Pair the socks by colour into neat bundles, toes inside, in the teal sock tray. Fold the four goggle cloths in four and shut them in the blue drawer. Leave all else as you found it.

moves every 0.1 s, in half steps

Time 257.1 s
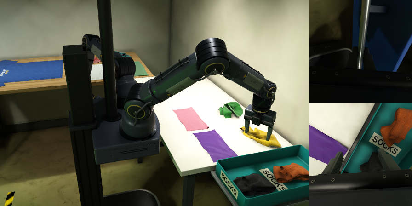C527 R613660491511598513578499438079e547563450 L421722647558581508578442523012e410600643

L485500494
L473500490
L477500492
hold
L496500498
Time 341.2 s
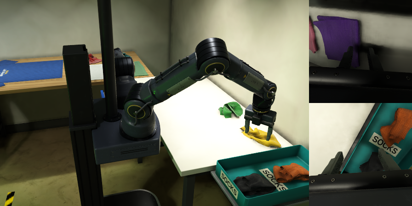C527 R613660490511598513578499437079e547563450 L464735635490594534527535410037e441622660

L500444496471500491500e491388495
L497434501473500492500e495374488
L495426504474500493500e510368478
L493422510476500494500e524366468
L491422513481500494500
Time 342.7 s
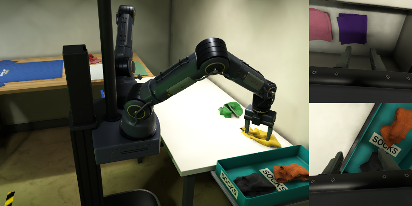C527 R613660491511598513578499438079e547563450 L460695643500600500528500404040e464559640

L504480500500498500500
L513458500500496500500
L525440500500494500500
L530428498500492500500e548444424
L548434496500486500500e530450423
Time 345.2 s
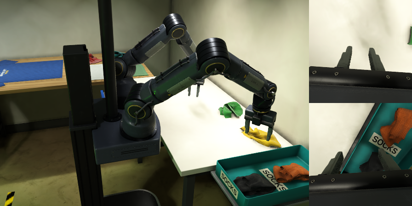C527 R613660490511598513578500438079e547562450 L564672613499600500596501472037e526563566

L586512463499470497496e534556471
L586514463498470499500
L584514463500470500500
L586518463501470498500
L584518463499470497500
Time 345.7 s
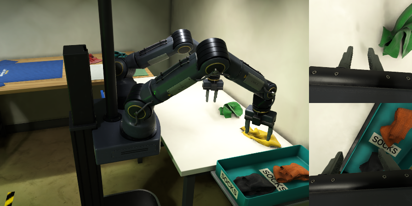C527 R613660490511598513578500438079e547562450 L588676603499600500600501501033e535579559

L582520462499468497500
L584522463499468497497
L570518467499474497500
L552514476498480499500
L527506487500488500500
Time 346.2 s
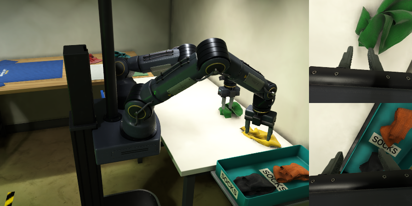C527 R613660490511598513578500438079e547562450 L607681594500600500597500525033e542595562

hold
L499498502499500497500
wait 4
L497498501
L496498503
hold
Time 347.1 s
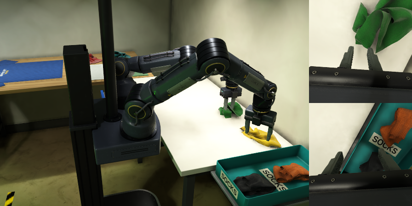C527 R613660490511598513578500438079e547562450 L610682593500600500596500528030e542596562

hold
L495510497
L494522494500500500496
L497534494e504528493
L499540497
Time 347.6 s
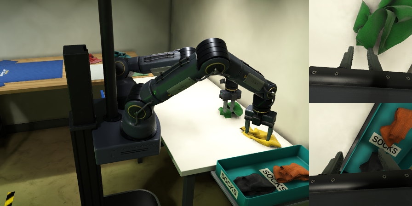C527 R613660490511598513578500438079e547562450 L609686592500600500596500528030e543599561

L501538498
L504528500
L505520503
L504516505
L503512504
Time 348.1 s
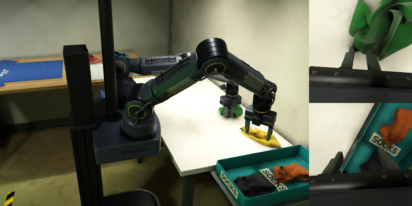C527 R613660490511598513578500438079e547562450 L611694592500600500596500528026e544605563

L501508503
hold
hold
L499504502500500500490
L497504501500500500490
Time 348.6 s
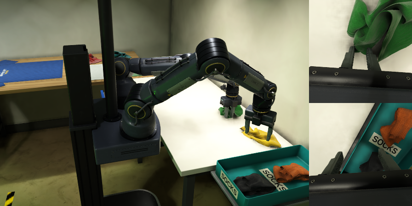C527 R613660490511598513578500438079e547562450 L611695592500600500596500528026e544606563

L496504503500500500490
L495504502499500502490
L495504502
hold
L495504502500500500500
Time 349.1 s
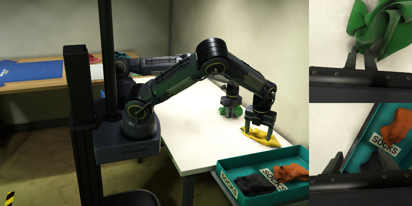C527 R613660490511598513578500438079e547562450 L612695592500600500596500528016e544606564

L495504502500500500506
hold
L495504502499500502494
L495504502499500502494
L495504502500500500494
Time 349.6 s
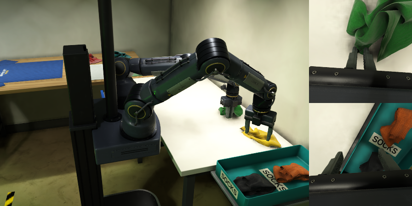C527 R613660490511598513578500438079e547562450 L612695592500600500596500528013e544606564

hold
hold
hold
hold
hold
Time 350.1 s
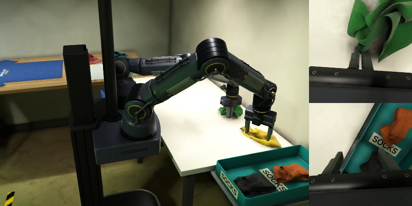C527 R613660490511598513578500438079e547562450 L612695592501600500596499528005e544606563

hold
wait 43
L490494501499502502500
L486482501499506502500
L481466501500512500495
L476456503500516500500
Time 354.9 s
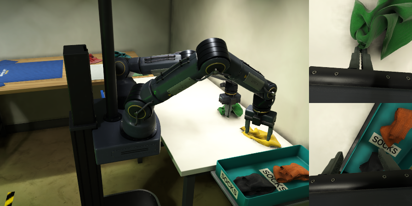C527 R613660490511598513578500438079e547562450 L609690592500600500598500522003e543601562

L472454505500522500500
L468458508500530500500
L468466512500532500500e489466492
L470474513500532500500
L472480514500532500500
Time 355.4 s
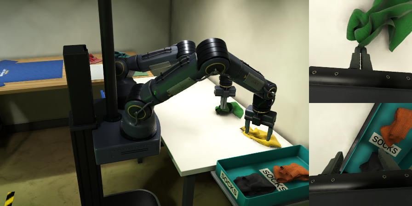C527 R613660490511598513578500438079e547563450 L601681594501600500600499494003e539589559

L474484513500530500500
L479490514499524502500
L484496509499518502500
L491498504500510500500
hold
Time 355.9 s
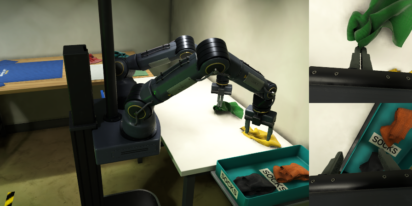C527 R613660490511598513578500438079e547562450 L597679597500600500597500476003e538584560

hold
hold
L493500508500506500500
L489500512500514500500
L482500517500522500500
L474500522500528500500
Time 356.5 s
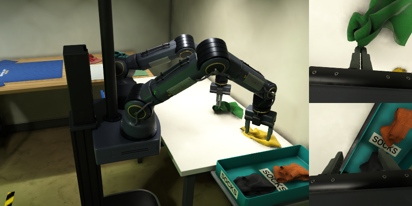C527 R613660490511598513578500438079e547562450 L595679599500600500594500467003e537583561

L470500522500530500500
L468500521500530500500
L468500521500530500500e494484511
L466502520500530500500e494484511
L462502520500532500500e492480514
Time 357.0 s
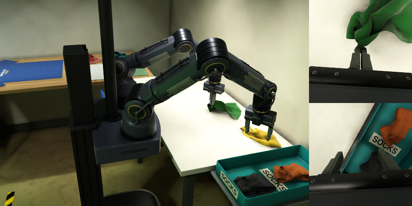C527 R613660490511598513578500438079e547562450 L587680604500600500581500441003e535577565

L462502520500530500500e491480516
L462500520500530500500e490480518
L460502519500530500500
L456504519500530500500
L450504521500530500500
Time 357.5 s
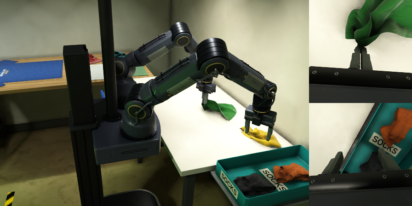C527 R613660490511598513578500438079e547562450 L576681610500600500560500420003e532570570

L449504518500530500500
L448504517500530500500
L444504515500530500500
L446504516500528500500
L456504510500522500500
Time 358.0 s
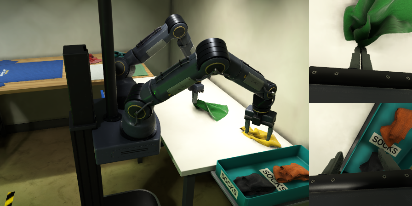C527 R613660490511598513578500438079e547562450 L562682614501600500535500406003e527563578

L468504508501514503500
L482502504499506502500
L493498501500502500500
L497498501
hold
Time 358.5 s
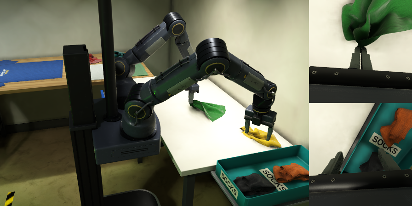C527 R613660490511598513578500438079e547563450 L558683615500600500528500404003e526561580

hold
hold
R492500519500502500497 L497498501496500498500
R484500537499504502493 L497498501493500496500e500500513
R477504558496506503500 L499500502490500497500e500500521
R475506571496508503487 L499500502488500498500
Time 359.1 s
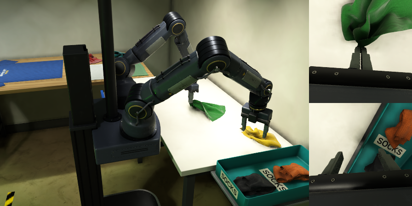C527 R610661498510599512576500435076e549562454 L558683615501600496528496404003e526561583

R473508579497508501500 L497500501487500495500
R472508581497508501495 L496498503488500496500
R471510580496510503500 L496498503488500496500
R472512576498508504494 L500498500488500496500
R474512577498508504500 L499498502488500496500
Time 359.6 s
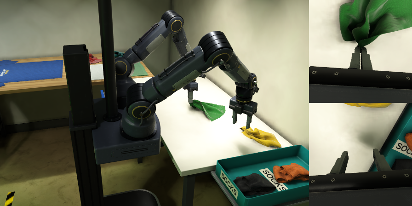C527 R603664520509599508571500429055e553561468 L558683616505599484528484405002e524560592

R474514577496508503495 L497498501490500497500
R475516580496508503500 L497498501490500497500
R476514578498508504496e519522558 L498498499490500497500
R474516577498506504500e517524557 L497500501492502498500
R477518576499506502496e514522562 L497500501492500498500
